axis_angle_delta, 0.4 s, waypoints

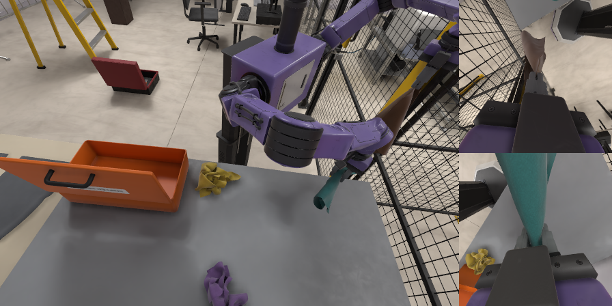R 421 -76 1041, 0 0 -100, 100 -1 0, 27. L 444 233 1282, 0 0 -100, -100 1 0, 2. Base. Camera 396 -655 1657, -40 48 -78, 73 69 4

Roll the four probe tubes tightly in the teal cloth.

right position: 0.0 0.0 0.1; gripper: 2.1
left position: 0.0 0.0 0.0; rotation: 0.16 -0.51 0.85 0.1; gripper: 0.0
base: 0.1 0.0 -3.0
